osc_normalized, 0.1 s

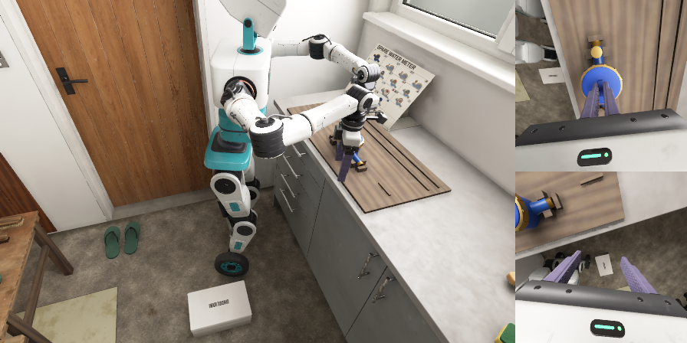R 409 -351 1059, 1 0 -100, -6 -100 0, 95. L 495 -95 1023, 0 0 -100, 92 38 0, 11. Base. Camera 176 -1122 1719, -5 74 -67, 100 8 2

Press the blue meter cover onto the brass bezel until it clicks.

[0.000, 0.000, 0.000, 0.000, 0.000, 0.000, -0.49, 0.000, 0.000, -0.013, 0.000, 0.000, 0.000, 0.88, 0.000, 0.000, 0.000]
